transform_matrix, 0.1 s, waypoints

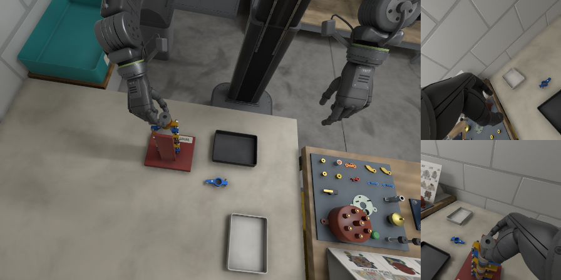R 565 -361 261, 0 50 -87, 100 0 0, 13, tips 13 21 104, 14 58 105, 5 36 59, -8 34 53, -17 33 48. L 543 1 360, 0 0 -100, -100 0 0, 26, tips 12 -13 105, 13 -65 105, 5 -37 62, -9 -34 56, -18 -33 50. Base. Camera 823 -266 748, -40 5 -91, -11 99 11
right matrix: 0.003 1.000 0.001 0.565 0.865 -0.003 0.501 -0.361 0.501 0.000 -0.865 0.261; gripper: 0.013; thumb: 0.013 0.021 0.104; index: 0.014 0.058 0.105; middle: 0.005 0.036 0.059; ring: -0.008 0.034 0.053; little: -0.017 0.033 0.048
left matrix: 0.005 -1.000 0.001 0.543 -1.000 -0.005 0.000 0.001 0.000 -0.001 -1.000 0.360; gripper: 0.026; thumb: 0.012 -0.013 0.105; index: 0.013 -0.065 0.105; middle: 0.005 -0.037 0.062; ring: -0.009 -0.034 0.056; little: -0.018 -0.033 0.050
base: 0.000 0.000 0.000

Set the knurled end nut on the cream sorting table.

right matrix: 0.007 1.000 0.009 0.566 0.864 -0.010 0.503 -0.361 0.503 0.005 -0.864 0.274; gripper: 0.001; thumb: 0.014 0.036 0.100; index: 0.015 0.043 0.101; middle: 0.005 0.036 0.055; ring: -0.008 0.034 0.050; little: -0.017 0.033 0.046
left matrix: 0.014 -1.000 0.002 0.543 -1.000 -0.014 -0.001 0.001 0.001 -0.002 -1.000 0.360; ring: -0.009 -0.034 0.055
